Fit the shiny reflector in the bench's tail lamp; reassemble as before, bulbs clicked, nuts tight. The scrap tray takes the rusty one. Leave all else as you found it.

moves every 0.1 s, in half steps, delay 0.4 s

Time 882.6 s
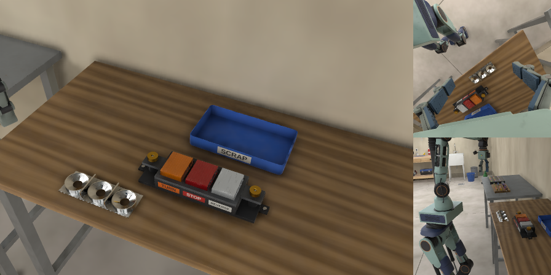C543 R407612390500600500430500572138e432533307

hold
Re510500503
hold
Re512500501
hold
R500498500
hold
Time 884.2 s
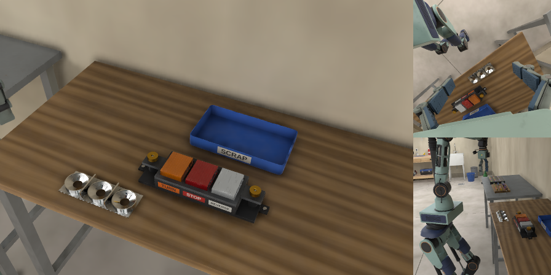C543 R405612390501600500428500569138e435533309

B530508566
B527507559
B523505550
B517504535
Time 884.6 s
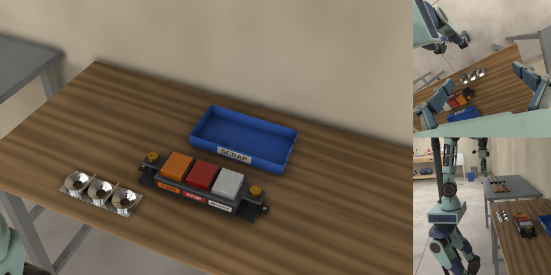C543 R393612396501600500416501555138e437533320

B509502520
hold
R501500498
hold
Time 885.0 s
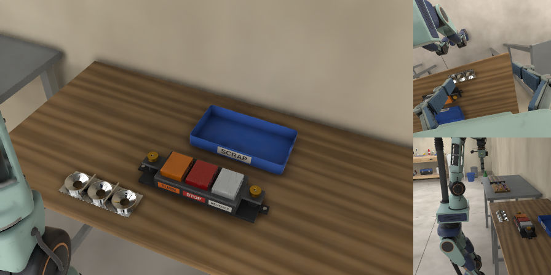C543 R381612399501600500408501540138e437533332

hold
hold
hold
R527512508500522500460
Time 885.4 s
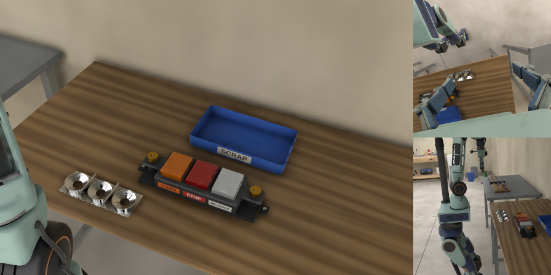C543 R379612398501600500408501538138e437533334

R557524519500548500460
R586536527500570500460
R603542532500586500460
R609546534500592500460
R611546534500592500460
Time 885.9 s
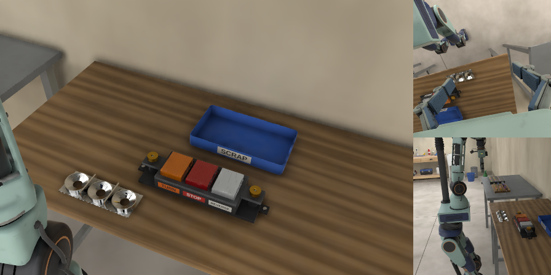C543 R383614400501600500413501549132e437533331

R611548534498594499460
R611548534498594499468
R611548534501594498500
R611546532501592498500
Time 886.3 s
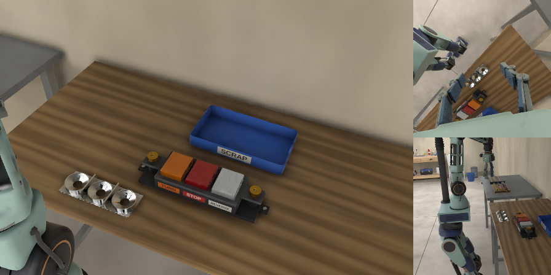C543 R405623407500600500458500591077e439532329

R611546534501592498500
R608546536501592498500
R611548534501594498500
R611548534501596498500
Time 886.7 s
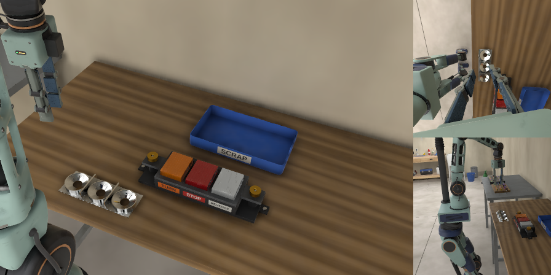C543 R426632413499600499519501598038e442533333

R605552533501596498500
R595558530501596498500e542522550
R563552520501572498500e526518539
R533542509501550498500e491512533
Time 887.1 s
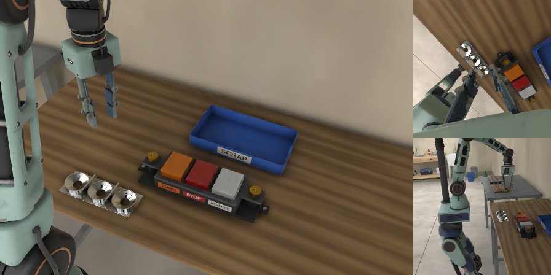C543 R453643421499600499583501555038e451536345

R511534505501538496500e455508533
R509534505501534496500e441510537
R515534504501534498500e440514541
R518536503501536498500e442520543
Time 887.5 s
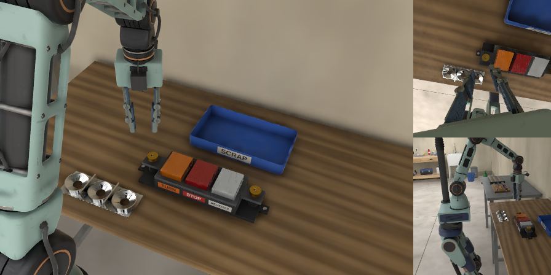C543 R470655427498600499600501497038e456540355

R512542501501540498500e434526549
R508546500501540498500e431534553
R504530499501526498500e453526534
R502512499499510498500e482510511
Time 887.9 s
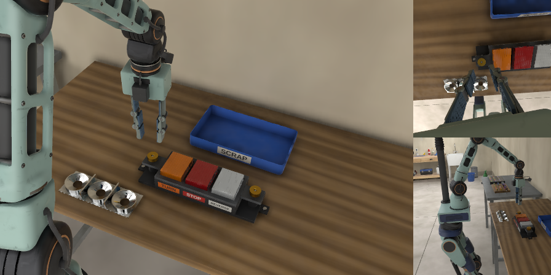C543 R473662428499600500596501471038e444543364

R502500499e498502501
hold
R498502501
R493522504e485512516
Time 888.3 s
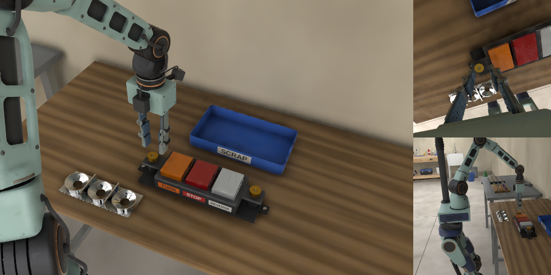C543 R474670428499600500586501449038e434548371

R486544506e470528533
R488552505e469532537
R496548501e476530533
R501528498e488518519
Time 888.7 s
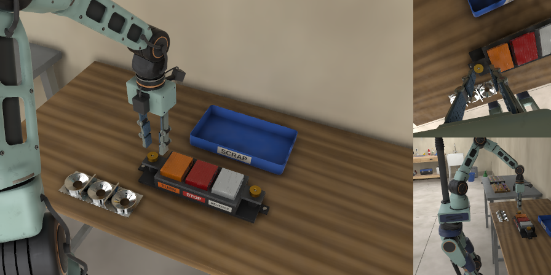C543 R473670428500600500586500449038e432549372

Re494506505
R500500500
hold
hold
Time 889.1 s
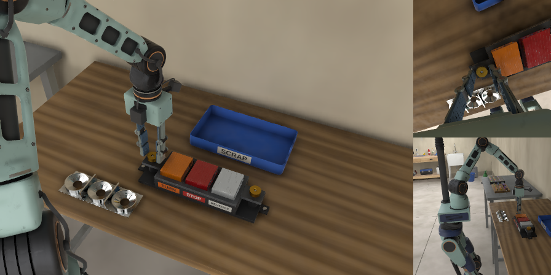C543 R472681429500600499586500450038e427555379

hold
R498500501500500500462
hold
hold
hold
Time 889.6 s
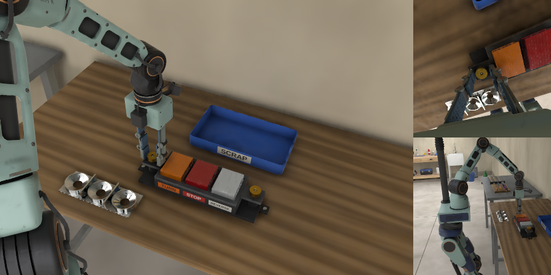C543 R472681429500600500586500450038e427555379

hold
hold
R500500500500496500500
R500500500500456500500
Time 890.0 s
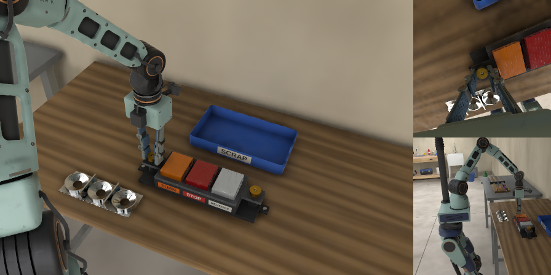C543 R471681429500600500586500450027e427555379

R500500500500408500500
R500500500500386500500
R498500501499380502500
R498500501499382502500
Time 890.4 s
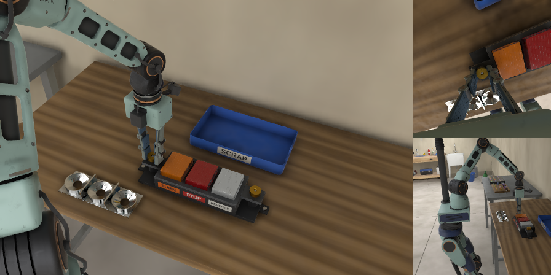C543 R471681429500600500589500454026e427555379

R498500501499380502500
R498498501499380502500
R496498501499380502500
R496498501499382502500
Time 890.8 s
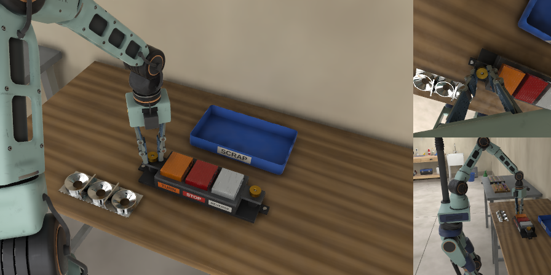C543 R472681429501600500589499546026e436552376

R496498501499382502500
R496498501499380504500
R496498501499378502500
R494498500499380502500
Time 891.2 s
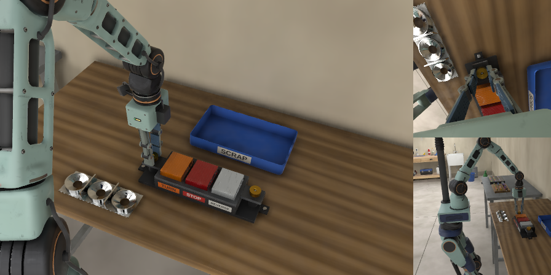C543 R472681429501600500520499598026e444549373

R494498500499380502500
R493498502499380502500
R493498502499382502500
R493498502499380502500
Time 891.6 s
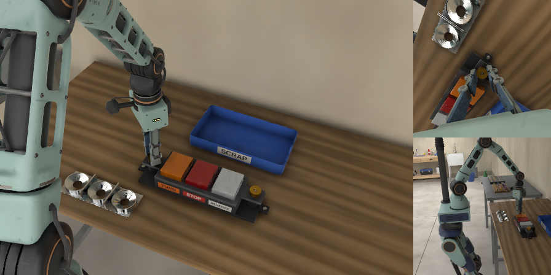C543 R472681429501600501436500577026e452548371

R493498502500382500500
R493496502500380500500
R493496502501380502500
R493496502501380502500
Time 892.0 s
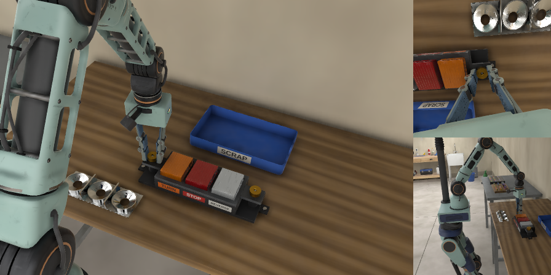C543 R472681429501600501401501510026e458548370

R493496502501380502500
R493496502501380502500
R493496502502380501500
R493494504502382501500
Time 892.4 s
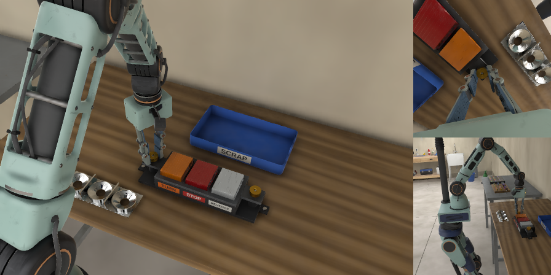C543 R472681429501600500438500421026e467549367

R493494504501380502500
R493494504501380502500
R493494504501382502500
R492494506504392501500
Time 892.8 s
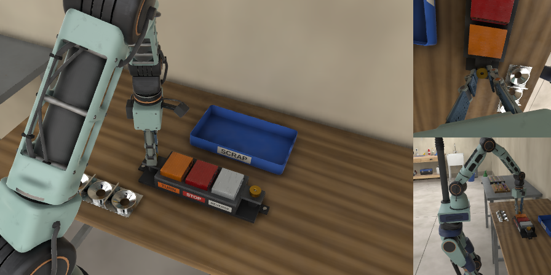C543 R472681429501600500511500401026e473551366

R492492506504410501500
R492492506501444502500
R492492506501480502500
hold
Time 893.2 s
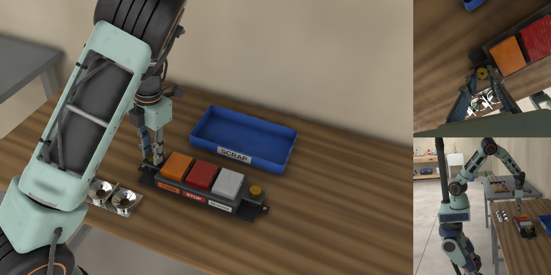C543 R472681429501600499588499453026e483555363

hold
R492492506501500502512
hold
hold
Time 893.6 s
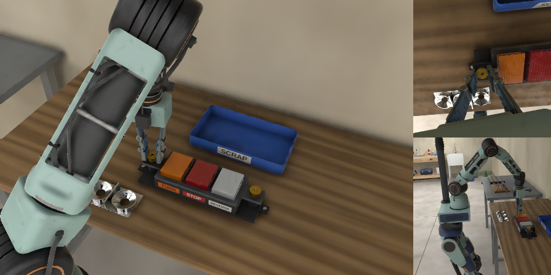C543 R472681429501600499597499476026e486556363

hold
R499502498499524502500
R499504498499570502500
R500502500500606500500
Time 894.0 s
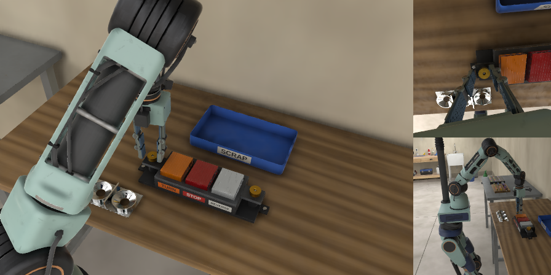C543 R471680430501600500597499477038e486556362

R500500500498618499500
R500500500498620499500
R501500498498620499500
R501502498499620502500
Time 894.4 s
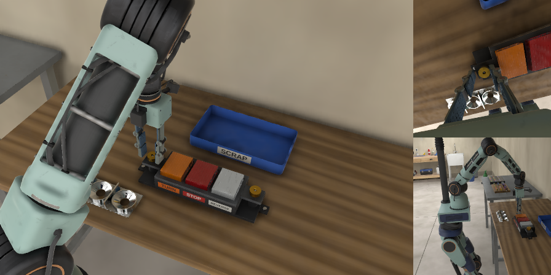C543 R471681429500600500577500436038e482554363

R500502500500620500500
R502500501498618499500
R500500500498618499500
R501500498498618501500
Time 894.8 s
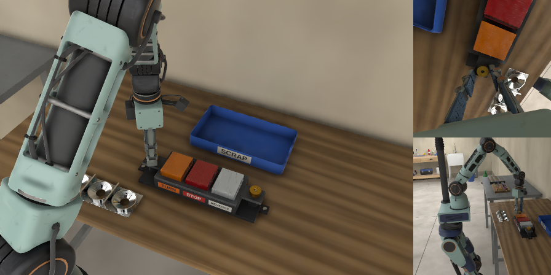C543 R471681429500600501498501400038e473551365

R501500498498618501500
R502500501500620500500
R500500500501620498500
R500500500498618499500
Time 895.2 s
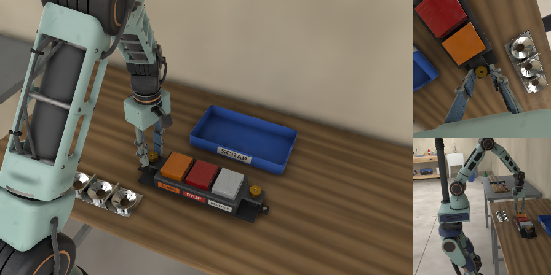C543 R471681429500600500428500430038e467549367

R500502500498618499500
R502502499500618500500
R501500498500620500500
R500500500500618500500
